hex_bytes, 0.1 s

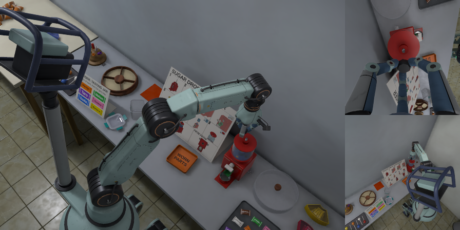R 300 1041 706, 2 100 0, -100 2 -7, 23, tips 0 -18 146, 19 11 146, -16 10 146. Base. Camera 1324, 1 80 60, 100 -1 0

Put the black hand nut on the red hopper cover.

8727BD8277E180D7FEF1B800800800800800800800800800800800800
